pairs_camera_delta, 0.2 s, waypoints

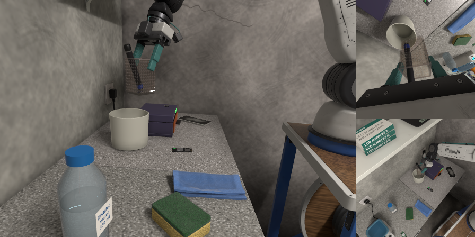R -103 -155 643, -31 95 -6, 77 22 -60, 64. Camera 1079, 4 -96 -28

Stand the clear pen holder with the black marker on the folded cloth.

position x=+31 y=+13 z=-33 rotation rx=+0.0 ry=-6.1 rz=-2.3 grip=-3
